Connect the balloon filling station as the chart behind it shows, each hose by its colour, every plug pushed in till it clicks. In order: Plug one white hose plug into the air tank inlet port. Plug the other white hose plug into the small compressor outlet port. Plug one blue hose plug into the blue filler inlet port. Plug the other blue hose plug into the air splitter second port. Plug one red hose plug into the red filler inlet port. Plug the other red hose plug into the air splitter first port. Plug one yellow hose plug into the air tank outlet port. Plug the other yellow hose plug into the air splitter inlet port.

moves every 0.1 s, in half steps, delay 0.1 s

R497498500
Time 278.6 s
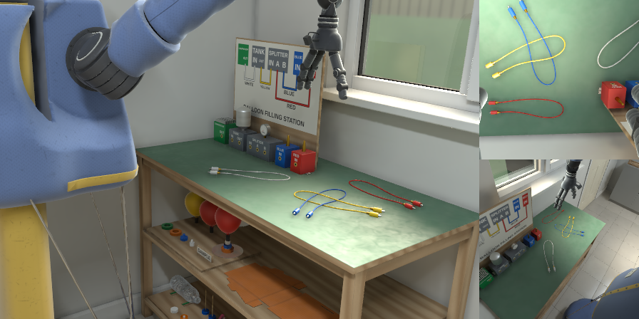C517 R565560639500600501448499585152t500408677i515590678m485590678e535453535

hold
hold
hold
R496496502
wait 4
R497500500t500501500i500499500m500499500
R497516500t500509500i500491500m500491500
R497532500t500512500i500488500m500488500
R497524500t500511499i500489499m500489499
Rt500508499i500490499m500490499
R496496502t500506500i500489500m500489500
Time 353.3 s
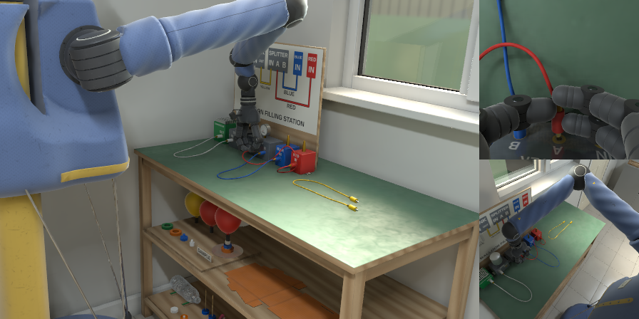C517 R515636725506599488444513582000t500486659i515503659m485514661e533502641

R511498509
R512496510
R512498510
R515498513
hold
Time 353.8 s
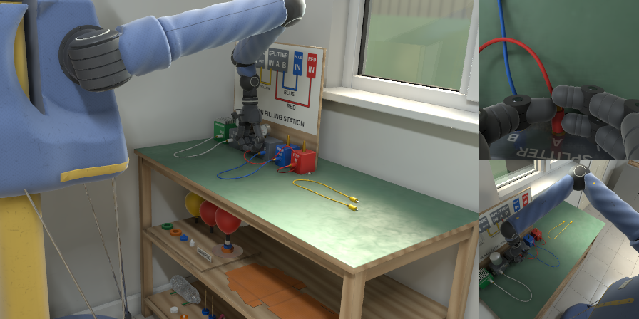C517 R517636726506599488444513582000t500486659i515502659m485514661e532501642

hold
hold
hold
R505496504
R500496500t500508494i500499497m500492495
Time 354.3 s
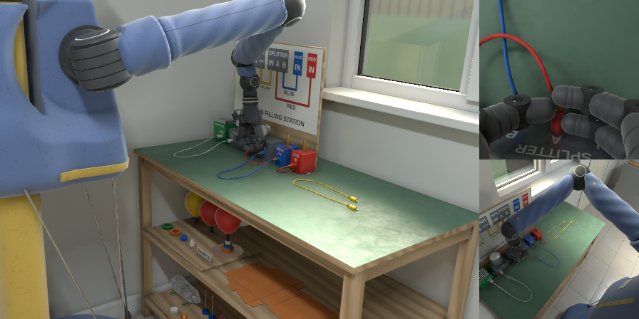C517 R517636726507599490443513581000t500486659i515503659m485513661e532501642

R498496499t500497499i500512500m500502498
Rt500491501i500518501m500508499
Rt500490502i500518502m500508500
Rt500493500i500510501m500508500
Rt500498499m500507500
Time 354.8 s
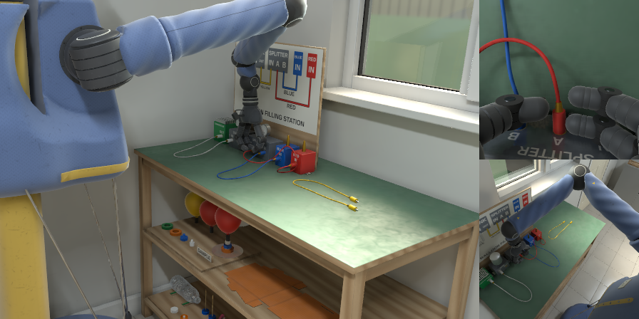C517 R517636726506599489443513581022t500476660i515521660m485519660e532501642

Rm500506500
hold
R497492503
R494486500
R490476494503502503500
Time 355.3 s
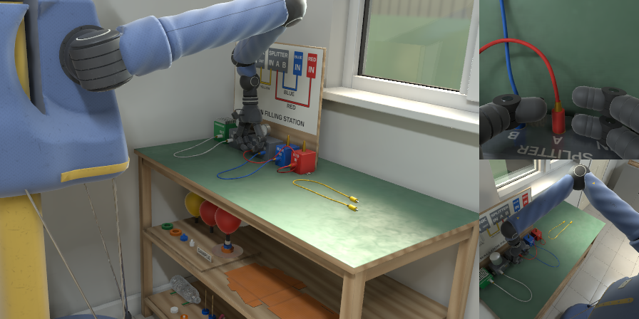C517 R516634726506599489444513582025t500476658i515522660m485525660e532500642

R482470484506500505500m500499500
R466466469510496506500m500497500
R455468454512492508500e531482427
R464476438512484508500
R485486425508474506500
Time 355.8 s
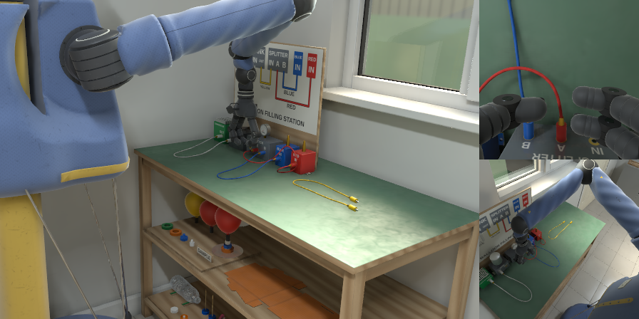C517 R509627716502600498438502578023t500476658i515522660m485523660e539495625

R519494413502470504500m500499500
R549498405500468503500e528486403
R566498401499466502500e524484395
R569496401500466500500e520488393
R569498401499466502500e517492394
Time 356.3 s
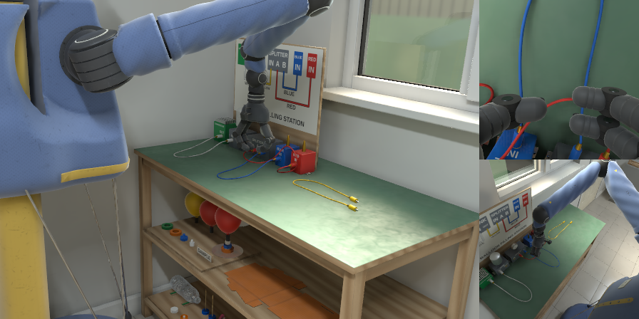C517 R523627687500600501415499553023t500477658i515522660m485522660e546491597

R572496401497466500500e513492395
R573496399498466499500e507496396
R573498399498466499500e504496393
R570496402498466499500e501498401
R570496402498466499500e495498404
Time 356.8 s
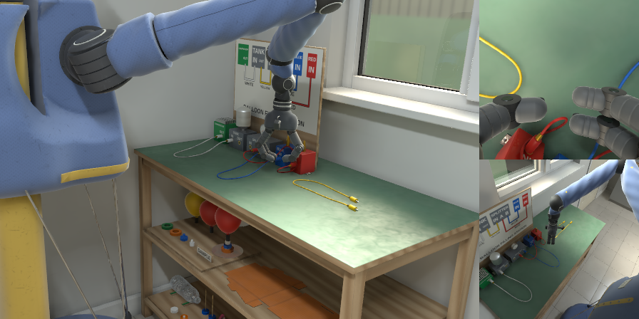C517 R544627660500600501402500522023t500477658i515522660m485522660e548489567

R573496402498466499500e491500406
R573498405498466499500e491510408
R581496414498466499500e501548403
R589498423498466499500e506568410
R598500431497466500500
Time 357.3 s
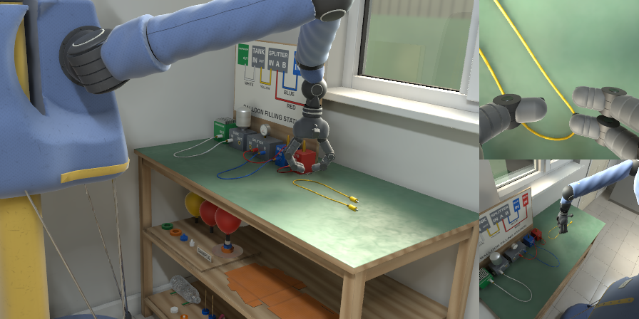C517 R567627635499600501401500489023t500477658i515522660m485522660e547497540

R603500441498466499500
R598504450498468499500e502538470
R588512452498468499500e505542478
R570526455500472497500
R548532465500478497500
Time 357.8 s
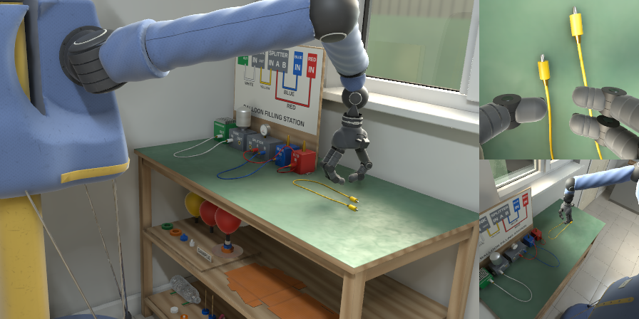C517 R590631622499600501407499463023t500477658i515522660m485522660e547504531

R528528476500486497500
R514518486500492497500e504526493
R504508493e504522495
R498500499498498499500
hold
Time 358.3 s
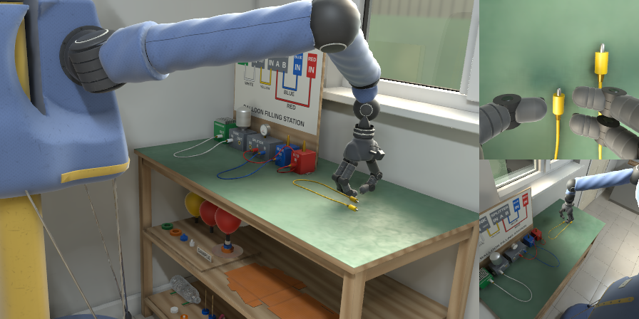C517 R594636618499600500411499455023t500477658i515522660m485522660e547508530

hold
hold
hold
R499498502501510498500
R497498503501524498500
R495498503500542500500
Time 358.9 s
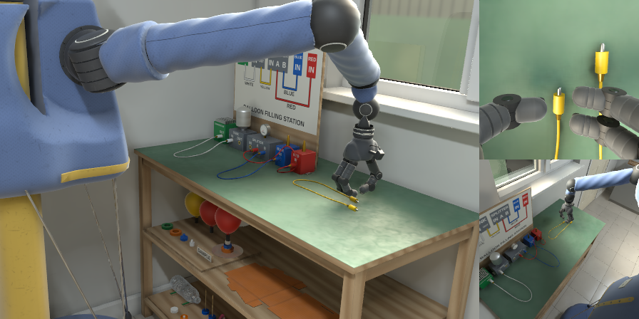C517 R594636618500600500408500460023t500477658i515522660m485522660e547509530

R495496506500558500500
R495496506498570499500e505518504
R495496506498576499500e505518504
R495496506500578500500e503514500
R495496506500580500500
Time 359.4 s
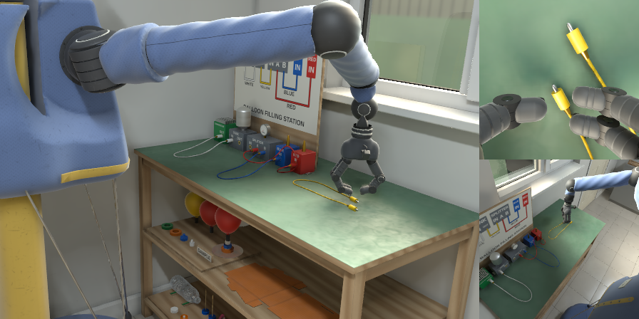C517 R593636620500600500404500527023t500477658i515522660m485522660e548512529

R495496506500580500500
R495498506500580500500
R495498506500580500500e503514503
R495496506498578499500
R495496506498578499500
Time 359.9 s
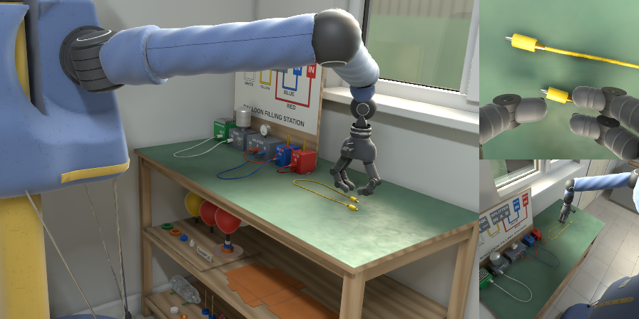C517 R593636622500600500450500586023t500477658i515522660m485522660e549516530

R495498506500580500500e503514503
R495498506500580500500e502494510
R495496506500580500500e502492510
R496494507501580498500e502504504
R495498506498580499500
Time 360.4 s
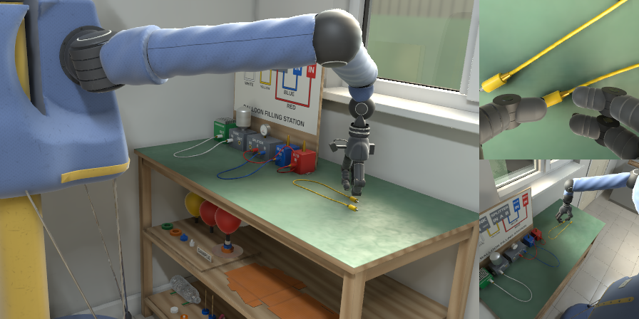C517 R592636623500600500523500597023t500477658i515522660m485522660e549516530

R495498506500580500500
R496498507501578498500e502496510
R495498503500572500500e501484511
R495494506500562500500
R495498503500548500500
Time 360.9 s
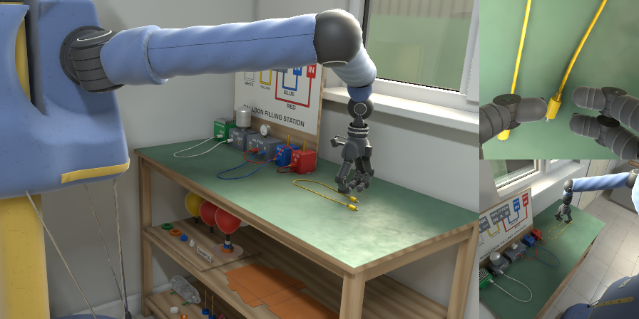C517 R591636624499600500577500564023t500477658i515522660m485522660e549516532

R496498502500530500500
R499496502500514500500
hold
hold
R497502500
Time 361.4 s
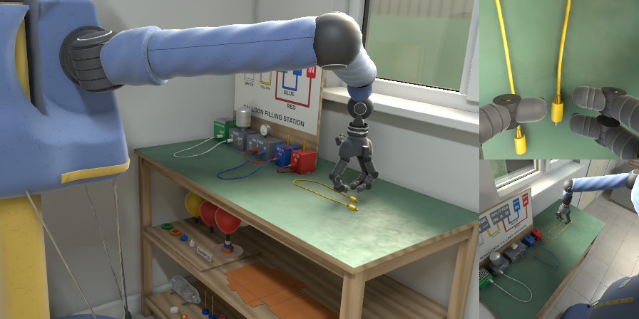C517 R591636625499600500588501547023t500477658i515522660m485522660e550518531

R497510497
R498520496
R500524497500502497500t500504500i500496500m500496500
R498520499t500505500i500495500
R498512499500500500500m500495500e502504504
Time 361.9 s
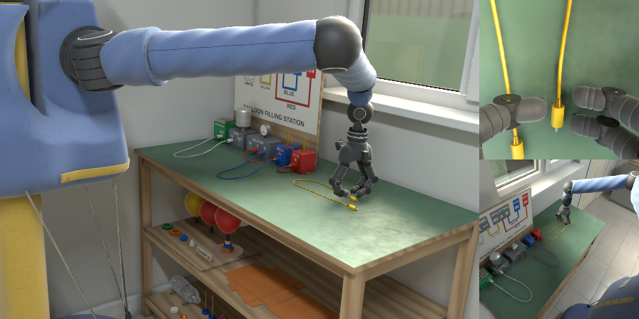C517 R592641624500600500589500546019t500478658i515520660m485520660e550520532

Rt500503500i500495500m500495500
Rt500503500i500495500m500495500
R496496502t500503500i500495500m500495500
Rt500504500i500495500m500495500
Rt500499500i500495500m500501500
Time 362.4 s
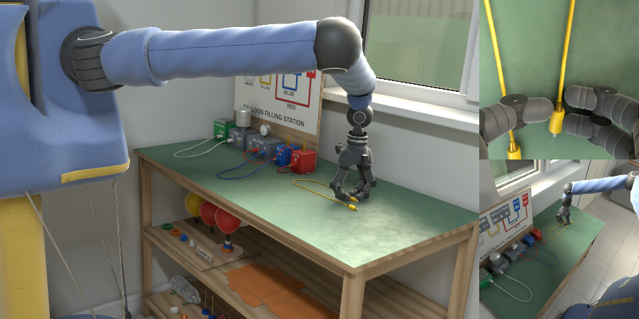C517 R591643624500600500589500547007t500484659i515512660m485513660e550520532

Ri500495500m500501500
Ri500495500
Ri500495500
Ri500495500
Rt500503499i500499499m500499499
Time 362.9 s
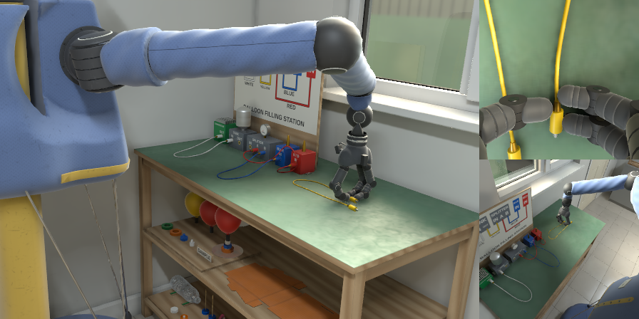C517 R591643624500600500589500547006t500482659i515507660m485514660e550520532

Rt500505498i500499498m500497499
hold
R497494500t500506498i500497498m500495498
R497490500t500507496i500495497m500493497
R493480502
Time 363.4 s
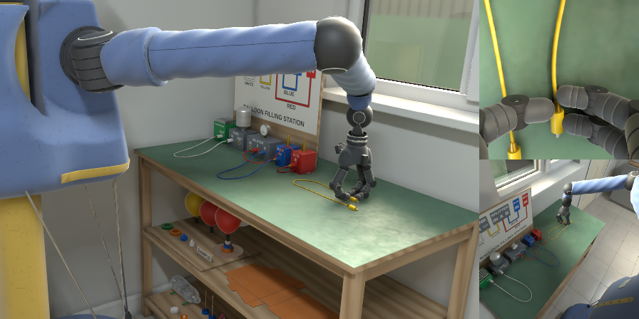C517 R591642624500600500588500547002t500485658i515505659m485514660e550520532

R485470503t500506497
R469460502t500507497i500496498
R453454502500496500500
R436456504500492500500m500493497
R420462508498486499500t500508495i500494497m500491496e491462489
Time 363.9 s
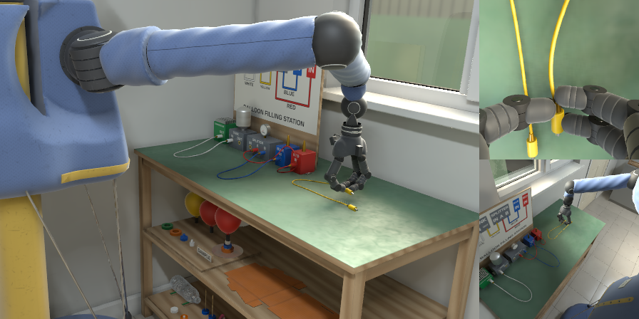C517 R584633624500600500588500548001t500485658i515505659m485514660e548516527

R403472509498480499500t500509495e490452497
R392480510498474499500i500493497e491466492
R384488509498472499500t500510494m500490495e495488493
R384488509500470500500t500511494i500493496e497494497
R383490511500470500500m500489495e500496500
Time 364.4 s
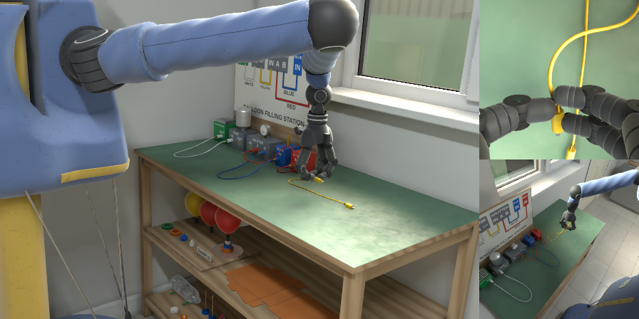C517 R553628627503600500573497568000t500485659i515503659m485513660e546507526

R383490511500470500500t500512493i500492495e502494507
R387490519500470500500m500488494e506492524
R396490532500472500500t500513492e512490542
R406494549500472500500i500491495m500487494e517490567
R416496568500470500500t500514492e520488591
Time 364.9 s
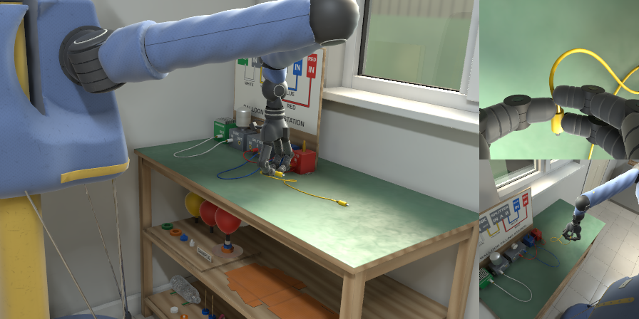C517 R524626634505600502551496586000t500486659i515503659m485513660e548503537

R424496583500470500500t500514491i500491494m500486493e521488602
R428498591502470501500t500515491i500490494e516490611
R429498592503470500500t500516490m500485492e511494614
R429498592503472500500i500489493e505496615
R429498592503472500500t500515491i500490494m500486493e499498615
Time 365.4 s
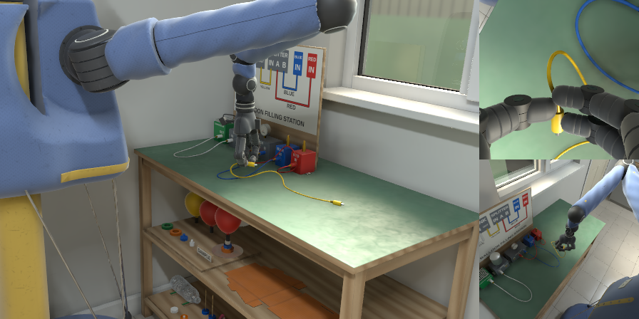C517 R506626655506600504528495596000t500486659i515502659m485513661e551499571

R429498592503470500500t500511493i500493496m500489495e494500615
R429498592503470500500t500509495i500495497m500491496e489500612
R429498592503470500500e484502608
R431496591503472500500t500509495e479504605
R429496592503472500500e476504603
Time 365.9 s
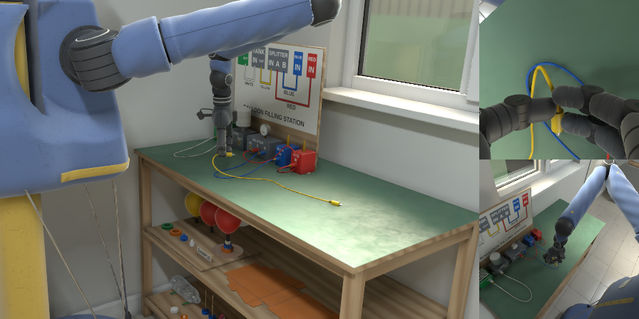C517 R486626684505600506497494600000t500486660i515503660m485513661e547498606

R438498592503470500500e472506594
R445500592503470500500e471508586
R465504596503470500500t500511493i500493496m500489495e476510571
R489506599506470500500t500510494i500494497m500490496
R514510598506472500500i500495497
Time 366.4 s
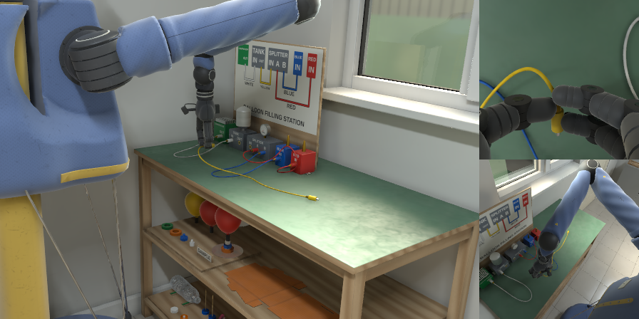C517 R475626707504600509472493596000t500486660i515502660m485513661e538499629

R532512601506472500500t500511493i500493496m500489494
R542514602506472500500t500513492i500492495m500488494e490516531
R545514596506474500500t500514491i500491494m500487493
R542514586506478500500t500516490i500490494m500486492
R544518572504484498500t500517489i500489493m500484492
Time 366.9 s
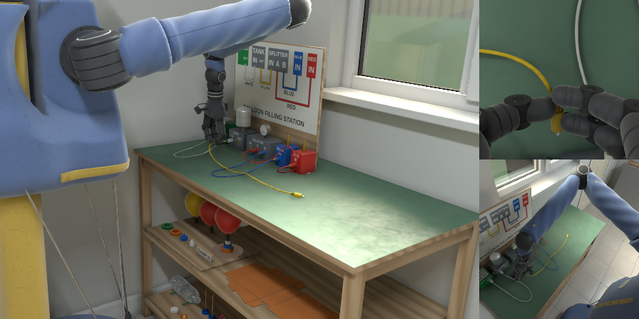C517 R484630734500599513448489585000t500486660i515502659m485513661e534504640

R545520555504490498500m500484491
R541520538e501518508
R530514523
R521508515t500517488
R512504508t500516490i500490494m500486492
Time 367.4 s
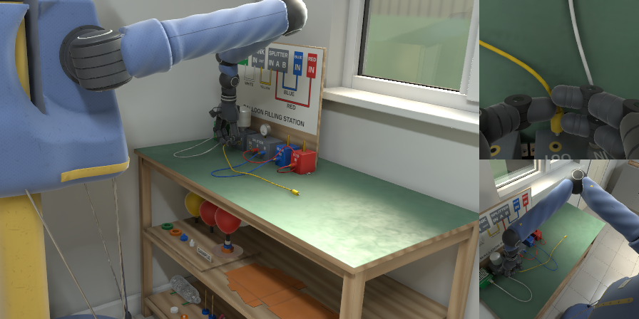C517 R494635746499599514443488581000t500486660i515502659m485512661e533508643

Rt500512492i500493496m500488494
Rt500510493i500495497m500489494
Rt500510494m500491496
Ri500495497
hold
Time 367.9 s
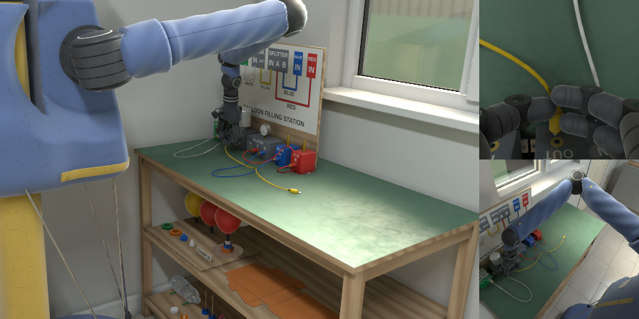C517 R495636747500599515443488581000t500486661i515502660m485511661e534508643

hold
hold
hold
hold
R499498502501496498500
R499498502503492497500
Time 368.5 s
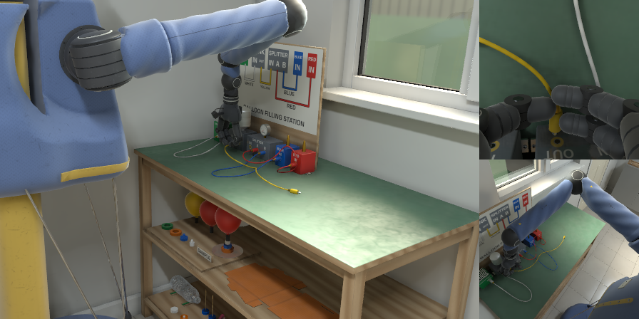C517 R495636747500599515442488581000t500485661i515502660m485511661e534508643

R499496502504492495500
R500496503504492495500
R503496505
R506498508
R509498508
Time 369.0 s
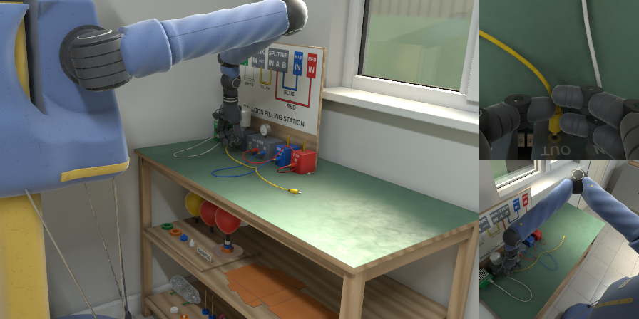C517 R497636748502598517438488577000t500485661i515502660m485511661e534507643

R511498509
R511498509t500511493
R512498510t500513492i500492495m500490495
R514498512t500514490i500491494m500489494
R515496513t500516489i500490493m500487493
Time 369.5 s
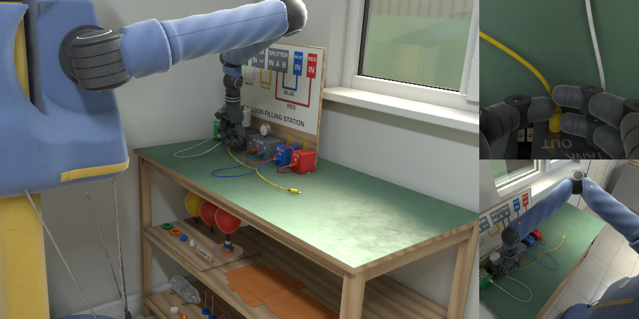C517 R498636749502599517437488577000t500485661i515502660m485511661e534508643

Rt500517488i500489492m500486492
Rt500518487i500488492m500485491
hold
hold
R503498503t500516489i500491494m500487493
R497496500t500506493i500502497m500496496e497498503
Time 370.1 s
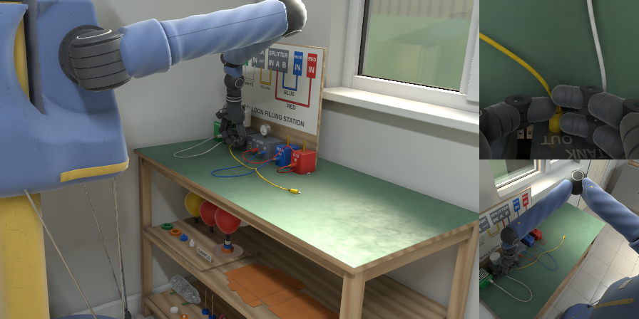C517 R499636750502598517438488577000t500486661i515502660m485511661e534508643

Rt500496498i500515500m500506499e497498503
Rt500491499i500519500m500510499
R498496499t500490500i500518501m500511500
Rt500493500i500509501
Rt500498499m500502500
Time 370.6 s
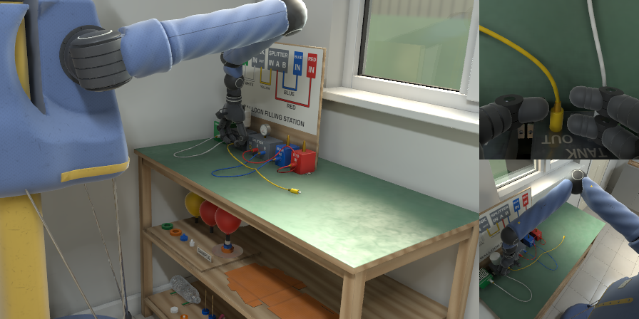C517 R499636750502598517438487577024t500476659i515522660m485522660e534508643

Rt500501499i500499500
R497492500t500501500i500499500
R494486498497500500500
R485476493493500499500
R475470486489502501500
R462466473482506503500e478474523
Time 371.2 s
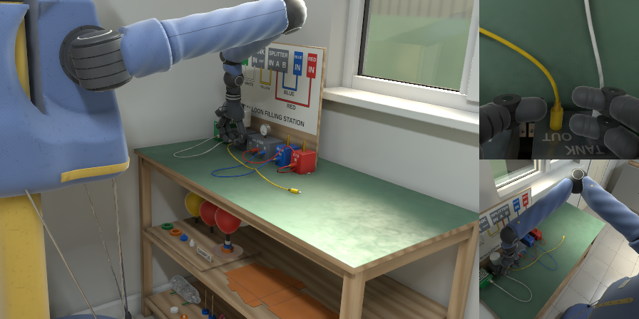C517 R497632748502599514438490578023t500477659i515522660m485522660e532504644

R454468455479514503500e476476525
R466478435482524503500e498486496
R486488415487532502500e524496460
R520494399493538502500e544504427
R548498391497540500500e556506400
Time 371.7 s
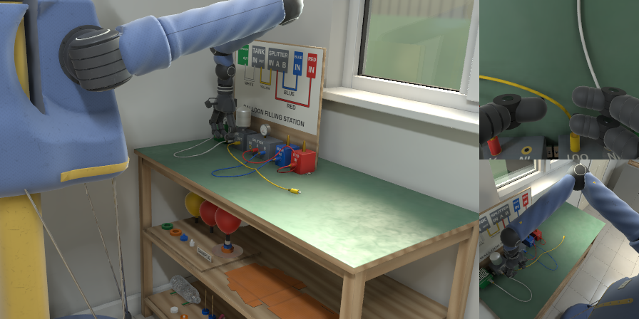C517 R492627728500600501459500591023t500477659i515522660m485522660e534500637

R563500389499542502500e555512392
R566498388499542502500e552510384
R564498391497540500500e545508383
R564498391497540500500e539510381
R564498391497540500500e533510378
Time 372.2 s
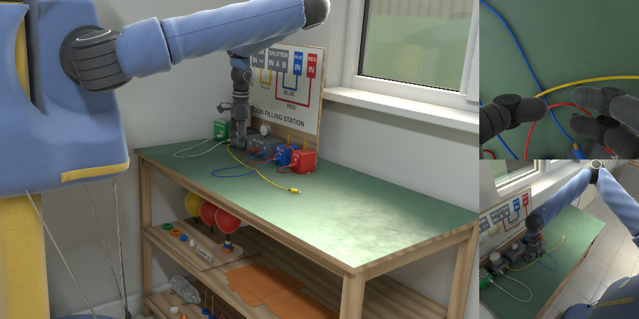C517 R508627701500600501493499600023t500477659i515522660m485522660e548502605

R565498390498540499500e526510377
R566500388498542499500e519510377
R565498390498542499500e514512373
R564498391497540500500e508514373
R563498389497540500500e501516372
